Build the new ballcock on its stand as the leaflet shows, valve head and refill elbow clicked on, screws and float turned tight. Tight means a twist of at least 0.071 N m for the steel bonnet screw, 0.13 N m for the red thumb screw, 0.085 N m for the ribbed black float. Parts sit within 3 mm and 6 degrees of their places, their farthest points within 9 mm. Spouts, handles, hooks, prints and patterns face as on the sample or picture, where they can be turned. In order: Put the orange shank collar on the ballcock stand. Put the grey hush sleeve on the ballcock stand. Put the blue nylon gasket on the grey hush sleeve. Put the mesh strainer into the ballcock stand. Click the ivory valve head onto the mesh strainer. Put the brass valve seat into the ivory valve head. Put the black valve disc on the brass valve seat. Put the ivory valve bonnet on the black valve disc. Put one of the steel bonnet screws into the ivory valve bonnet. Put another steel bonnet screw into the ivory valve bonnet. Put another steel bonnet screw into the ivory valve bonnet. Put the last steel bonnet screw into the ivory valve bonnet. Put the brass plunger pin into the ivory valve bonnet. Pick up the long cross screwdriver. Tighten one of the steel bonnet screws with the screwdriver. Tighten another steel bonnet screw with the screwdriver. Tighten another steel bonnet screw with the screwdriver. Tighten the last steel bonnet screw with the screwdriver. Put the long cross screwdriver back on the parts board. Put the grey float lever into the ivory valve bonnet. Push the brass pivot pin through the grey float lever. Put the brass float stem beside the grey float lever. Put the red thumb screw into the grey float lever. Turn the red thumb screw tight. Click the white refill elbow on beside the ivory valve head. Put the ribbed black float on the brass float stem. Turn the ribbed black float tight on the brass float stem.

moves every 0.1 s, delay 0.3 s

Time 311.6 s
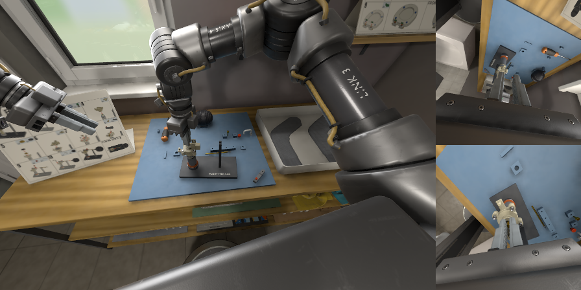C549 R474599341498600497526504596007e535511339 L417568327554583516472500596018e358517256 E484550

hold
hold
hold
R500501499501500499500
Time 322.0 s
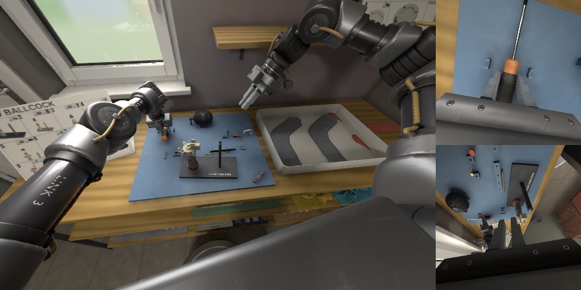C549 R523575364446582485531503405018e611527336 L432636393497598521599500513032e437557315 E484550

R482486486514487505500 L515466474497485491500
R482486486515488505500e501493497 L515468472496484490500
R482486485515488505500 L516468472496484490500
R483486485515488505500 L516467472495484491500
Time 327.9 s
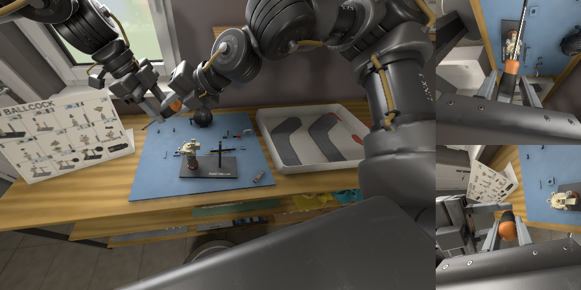C549 R470557335424563516565575513028e581515344 L466563336540592500516493598046e394505291 E484550

R500500499500499499500 L490476498501501500540e499481486
R500500500503497497500 L488480496505504499540
R501499501507493495500e498492497 L487488493509508498540
R501498502510490493500 L486494491512512497526
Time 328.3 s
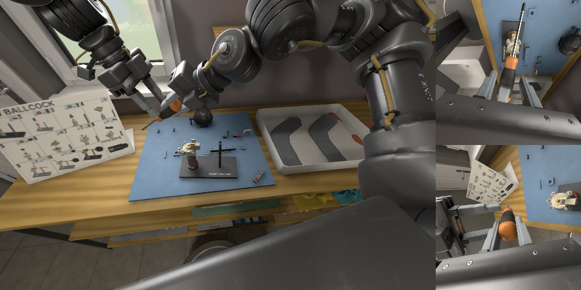C549 R470558335424563516565575513028e581515344 L463556336540592500516493598046e394501288 E484550

R501498501512488492500 L486498490513513497500
R502498502513487492500 L487501488514514497500
R503499502512487492500 L489502488514514497500
R503498503511487491500 L490504489514514498500
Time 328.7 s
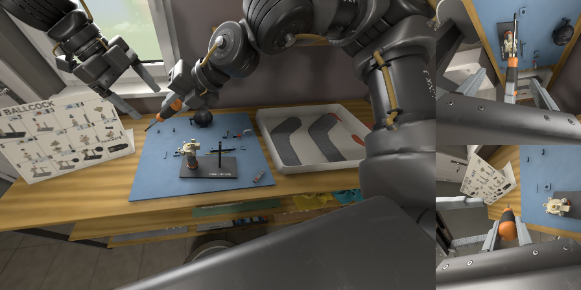C549 R470557336427567515568568528028e580513343 L458552333543590507528479594089e388499281 E484550

R502498503511487491500 L491506490514513498500
R502498502511486492500 L493510491515513498500
R502498502511485492500 L495513492515513499500
R503498502511485492500 L497515494515512499500
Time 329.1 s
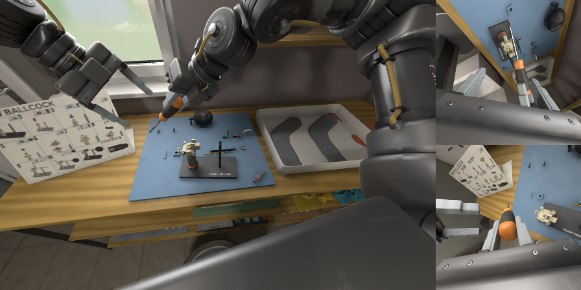C549 R471557337433573514568552552028e578509342 L453553328548586516544460580089e376503274 E484550

R503498503511486492500 L500515496515512500500
R503498503510486492500e493487493 L501516498515512500500e487515491
R502498502509485492500 L502516499516512500500
R503498502509484492500 L502517499516511501500
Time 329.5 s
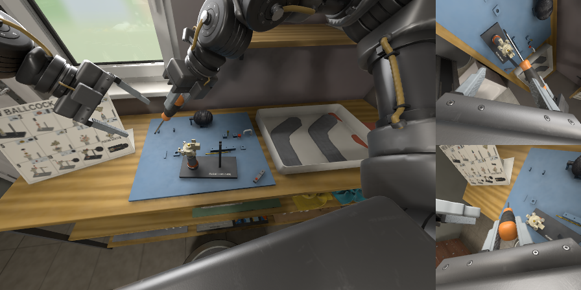C549 R472556338440579512560535572028e575505340 L452558326553581525556444560089e367510268 E484550

R503499502509484492500 L503517499516511501500
R503498502509484492500 L503517500516511501500
R503498502509484492500 L504517500517511502500
R502498502508484492500 L504516500517510502500
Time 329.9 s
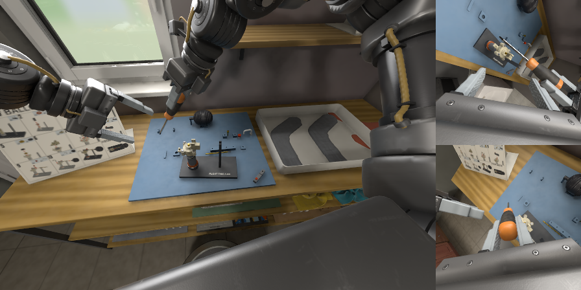C549 R473555339447584511543516589028e572499337 L453566325558574535566433533089e361519265 E484550

R502498502507483492500 L504516500517510502500
R503498502507483492500 L503516501517509503500
R503498503507483493500 L504516501517509503500
R503497503507483493500 L504516501517509503500
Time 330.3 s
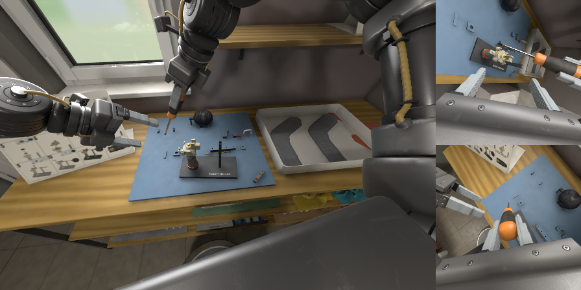C549 R474555340455589509521501598028e568495335 L454573325562566543571430505089e358528264 E484550

R503498502506483492500 L504517501517509503500e494522496
R502498502506483492500 L504517501518509504500
R502498502505482493500 L504516501518508504500
R503498502505482493500 L504516501518507504500
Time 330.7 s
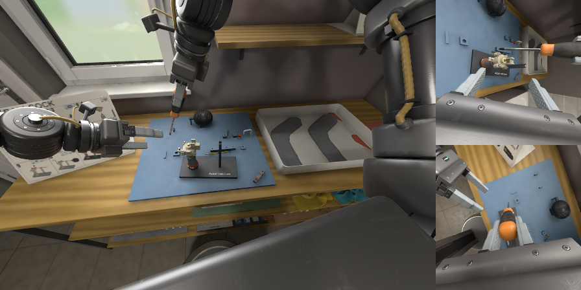C549 R475554341463593508496490599028e564492332 L456580326565558550573435479089e355537263 E484550

R503498502505482493500 L504516501518507505500
R503497502504482493500e489488489 L504516500518507505500
R503497502503482493500 L504515500518507505500
R503497503504482493500 L504516501518506505500
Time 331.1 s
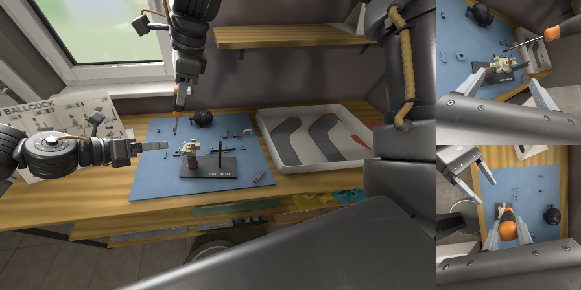C549 R476553342470595506473485595028e560489330 L457586326567550555574447459089e354545261 E484550

R503498502503482494500 L504516502518505505500
R503498502503482494500 L504516501518505506500
R503498502502481493500 L505516501519505506500
R503497502502481493500 L506516502519504506500
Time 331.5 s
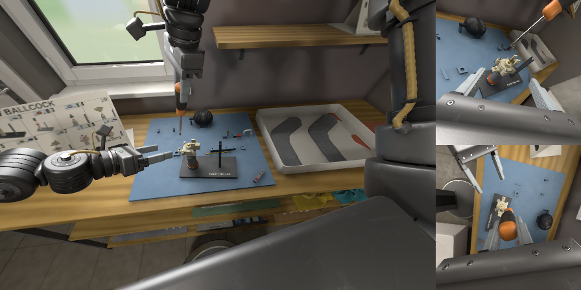C549 R477553343478597505448484584028e556485326 L459593327569540561572465441089e353558259 E484550

R502497502501481494500 L507516503518504505500
R503497502501481494500 L512514508513503504500e509524505
R504498503501481494500 L516512513508502503500
R504498503501481494500 L513506511504501502500
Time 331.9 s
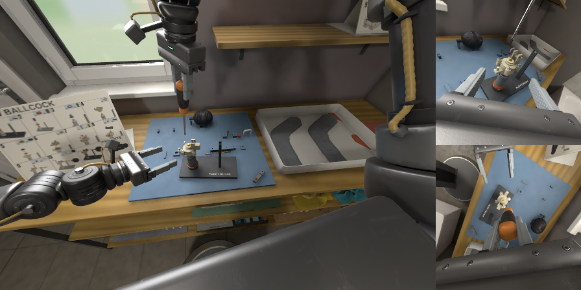C549 R479552344486599502426488566028e550482322 L461599328570530565570489430089e354572256 E484550

R503499503500482494500
R502505501499483494500
R501513500499484495500
R501520501500490497500
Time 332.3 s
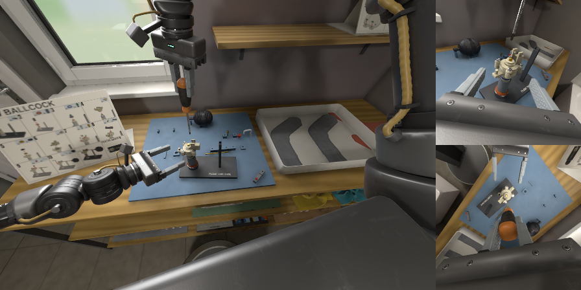C549 R480551345495600501410495544028e544479317 L466603332571525566569499427089e358580259 E484550

R502523501
R502517501
R501507500500500500500
hold
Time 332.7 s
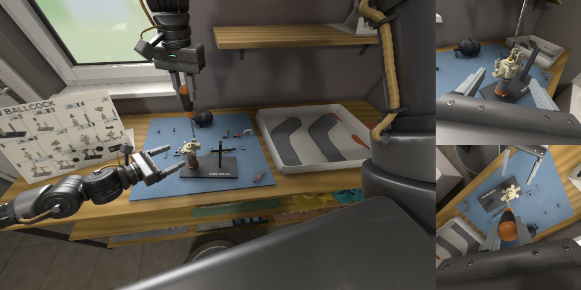C549 R480557346501600500404501527028e539480316 L466603332571525566569499427089e359580259 E484550

hold
hold
hold
hold
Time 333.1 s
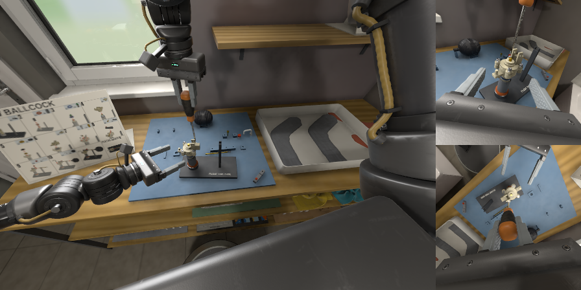C549 R481560346501600500404501527028e539481318 L466603332571525566569499427089e358580259 E484550

hold
hold
L508502507
R500500500 L517505515
L522506519500500499500
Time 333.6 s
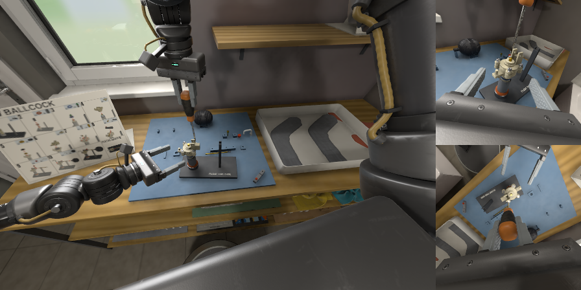C549 R481560346501600500404501527028e539481318 L466603331571525566569499427089e358580259 E484550

L521506519
L518505516
L514504512
L508502507
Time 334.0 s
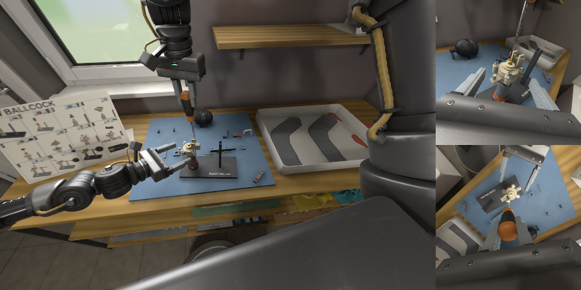C549 R480560346501600500404501527028e539481318 L471605336571525566569498427089e363583265 E484550

hold
hold
hold
hold
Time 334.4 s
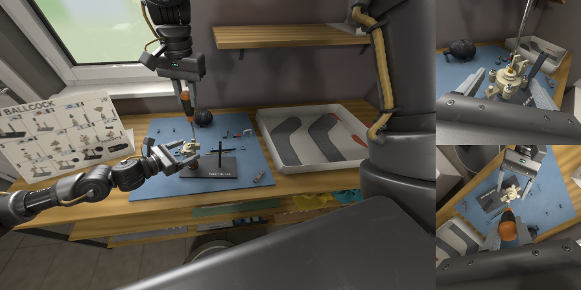C549 R480560346501600500404501527028e539481318 L477607342571525566569498427089e368586272 E484550

L500500499500500500460
L500500500500500500460
L500500500500500500460
L500500500500500500460
L500500500500500500460
L500500500500500500490
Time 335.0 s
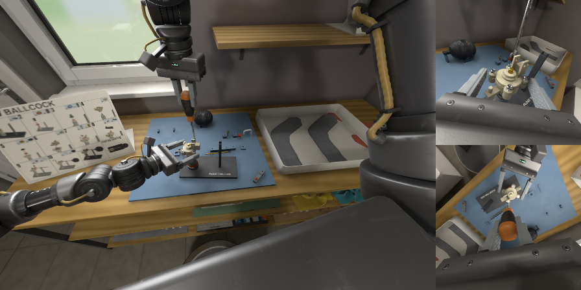C549 R480560346501600500404501527028e539481318 L477607342571525566569498427073e368586272 E484550

L500500500500500500490
L500500500500500500490
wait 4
L500501499502498500500
L499501499503497500500
hold
hold
L499502500
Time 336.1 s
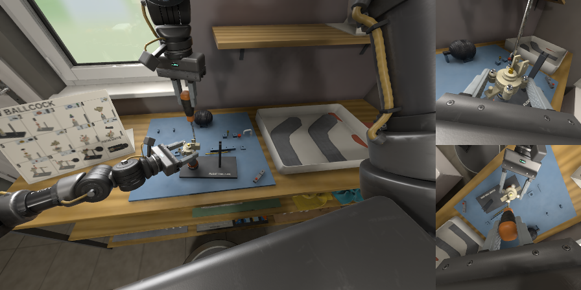C549 R480560346501600500404501527028e539481318 L477607342570523568570499428072e369588271 E484550

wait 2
R499502500
R498505499
R498506499500503500500
R499505500500508500500
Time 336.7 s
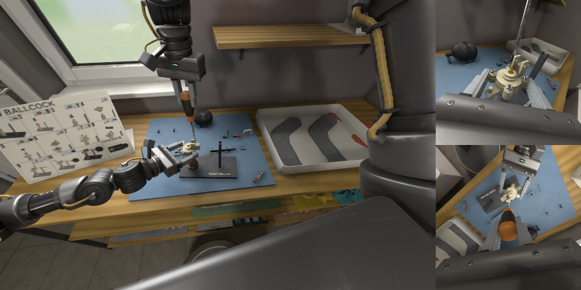C549 R480560346501600500404501527028e539482318 L477607342569522568570500429072e369588271 E484550

R500504501500520500500
R500503500500536500500
R500503500500547500500
R500503500500552500500
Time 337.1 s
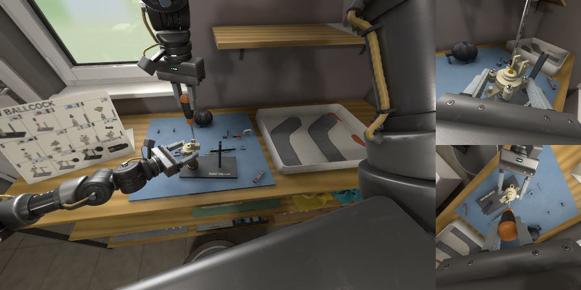C549 R480562345501600500406501535028e539483319 L477607342569522569570500429072e369588271 E484550

R500503501500552500500 L499502500500500500500
R500502501500552500500
R500502501500552500500
R501502500500552500500
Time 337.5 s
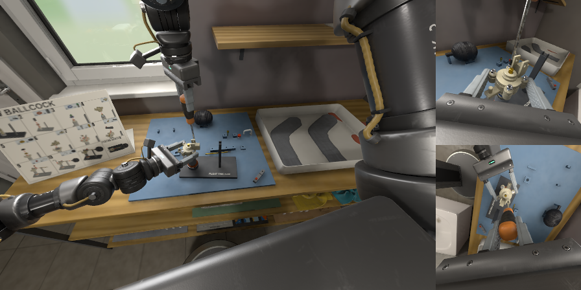C549 R480562345500600500447500585028e539486323 L477607342569522569570500429072e369588271 E484550

R501502500500553500500
R500502500500552500500
R500502500500552500500
R500502500500552500500
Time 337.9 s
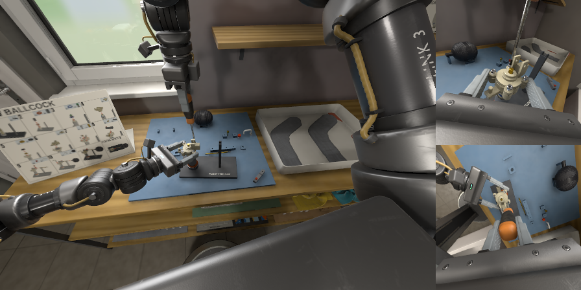C549 R480562345500600501526499597028e539491327 L477607342569522569570500429072e369588271 E484550

R500502500500552500500
R500502500500552500500
R500503500500552500500
R500502500500553500500
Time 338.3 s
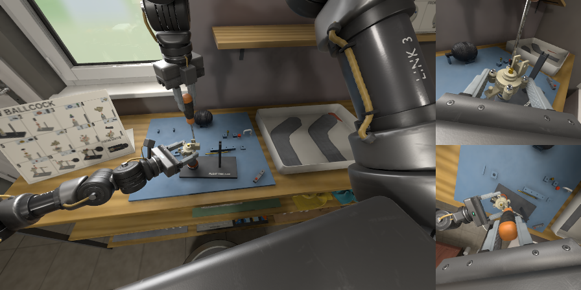C549 R480562345500600501579499561028e539493329 L477607342569522569570500429072e369589271 E484550

R500502501500552500500
R500502501500552500500
R500503500500552500500
R500503500500552500500
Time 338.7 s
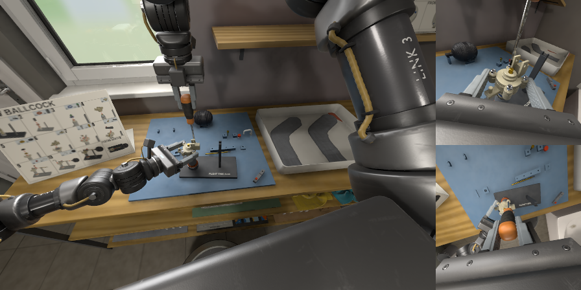C549 R480562345501600501599500483028e539493329 L477607342569522569570500429072e369589271 E484550

R500502500500552500500
R500502501500552500500
R500503500500552500500
R500503500500552500500
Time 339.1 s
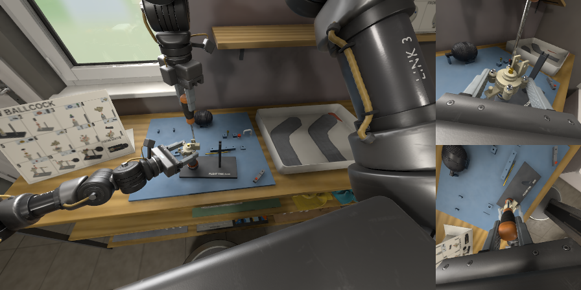C549 R480562345501600501562500422028e539493329 L477607342569522569570500429072e369589271 E484550

R500502500500552500500
R500502501500552500500
R500503501500548500500
R500503500500530500500
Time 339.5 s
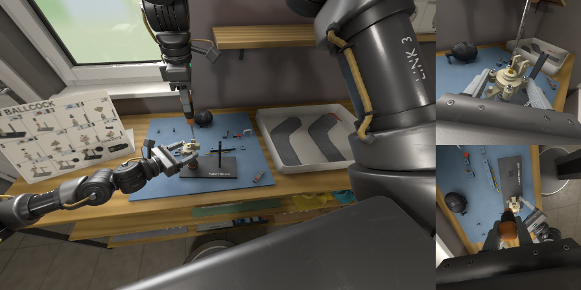C549 R480562345501600501503501400028e539493329 L477607342569522569570500429072e369589271 E484550

hold
hold
R500500501500500500500
R499498501
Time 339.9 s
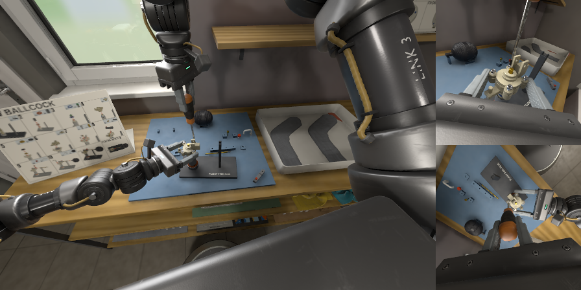C549 R480562345501600501451501413028e539493329 L477607342569522569570500429072e369589271 E484550

R499496501499496500500e498492493
R499496500500477500500e499480483
R500497500500457500500e500479481
R501499500500445500500
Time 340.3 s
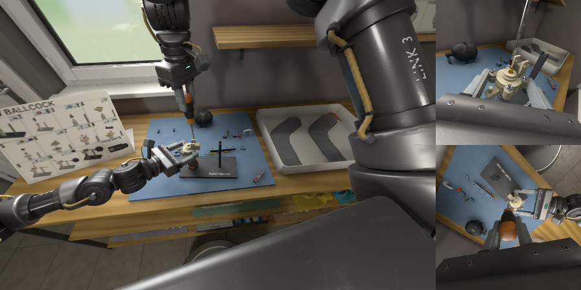C549 R480562345501600500451501413028e539493328 L477607342569522569570500429072e369588270 E484550

R500500501499442500500
R500500501500442500500
R500499500500443500500e499488488
R500499500500443500500
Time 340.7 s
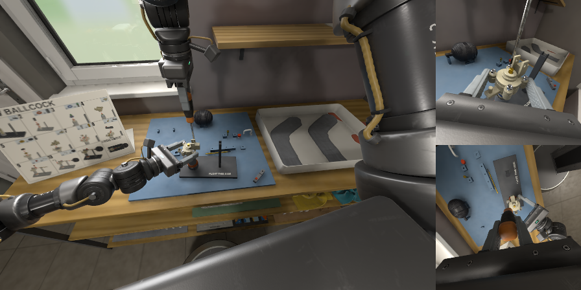C549 R480561345501600500510500400028e539486323 L477606342569522569570500429072e369588271 E484550

R500500500500443500500
R499500500500443500500
R500500500500442500500
R500499500500443500500e497489486
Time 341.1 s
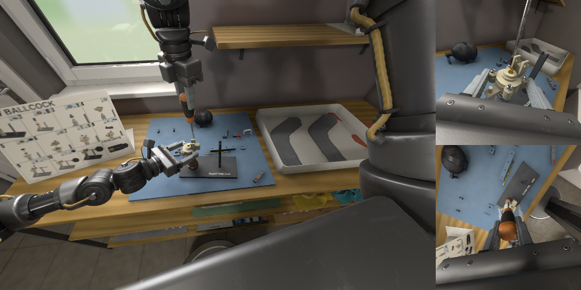C549 R480561346501600501579500439028e538482318 L477606342569522569570500429072e369589271 E484550

R500500501499444500500
R500500500499443500500e497495492
R499500500500443500500e499498497
R500500501500443500500e500500500
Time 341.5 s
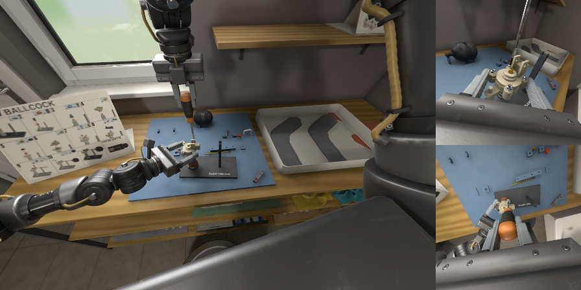C549 R480561345500600501599499516028e538478314 L477607342570522568570500429072e369589270 E484550

R500500500500443500500e500499500
R500500500499443500500e500499500
R500499500499443500500e500500500
R499500500499442500500e500501501
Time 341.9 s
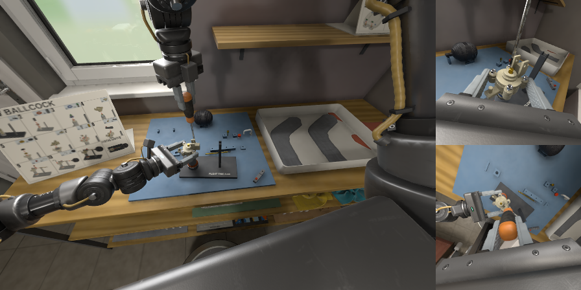C549 R480561345500600501547499589028e538476311 L477607342570522568570500429072e369589270 E484550

R499500500500443500500e499501500
R500500500500442500500e499500500
R500500500499442500500e500501501
R500500500499442500500e499501501
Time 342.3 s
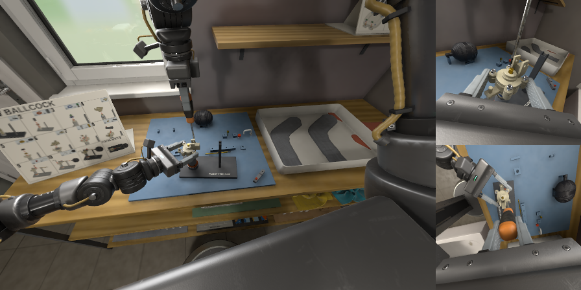C549 R480561345500600500477500597028e538477311 L477607342570522568570500429072e369589270 E484550

R500500500500447500500e499500499
R500499500500466500500
R500499500500486500500
hold
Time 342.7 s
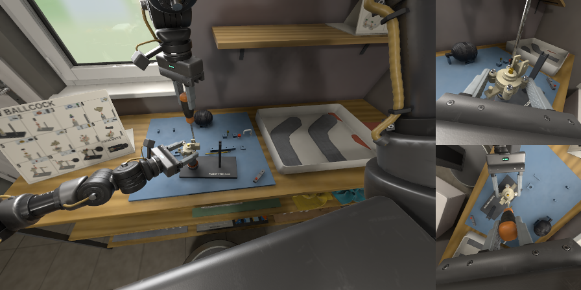C549 R480561345500600500409500542028e537477311 L477606342570522568570500429072e369589270 E484550

hold
hold
R500502501
R500503501500501500500
R500504500500505500500
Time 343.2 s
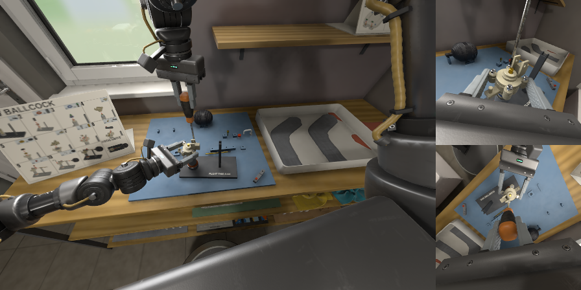C549 R480561345500600500405500531028e537476311 L477606342570522568570500429072e369589270 E484550

R500504500500513500500
R500504500500529500500
R500503501500544500500
R500503501500552500500
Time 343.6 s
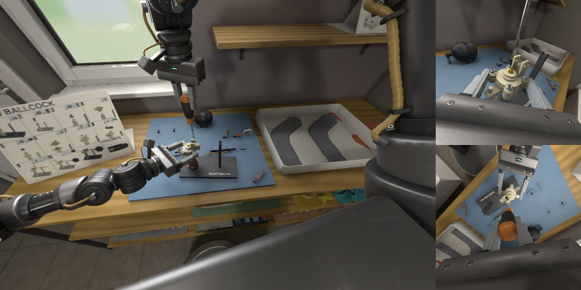C549 R480562345500600500406500535028e537477312 L477606342570522568570500429072e369589270 E484550

R500503501500554500500
R500502500500554500500
R500502501500555500500
R500502501500554500500
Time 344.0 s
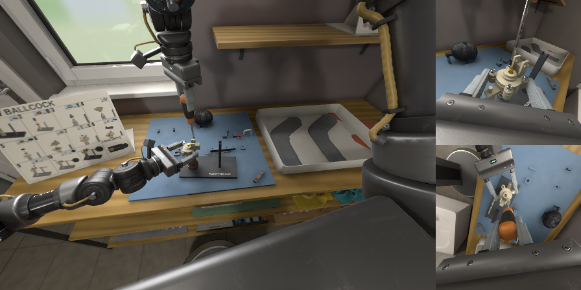C549 R480562345500600500444500583028e538479315 L477606342569522568570500429072e369588271 E484550

R500502500500555500500
R500502500501554500500
R500502500500554500500
R500502501500554500500
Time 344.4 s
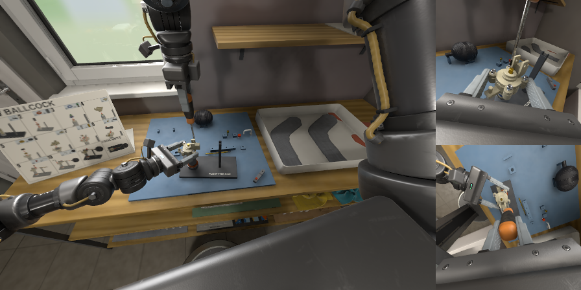C549 R480562346500600500517500599028e539483320 L477606342569522568570500429072e369588271 E484550

R500502501500555500500
R500502500500554500500
R500502500500555500500
R500502500500555500500
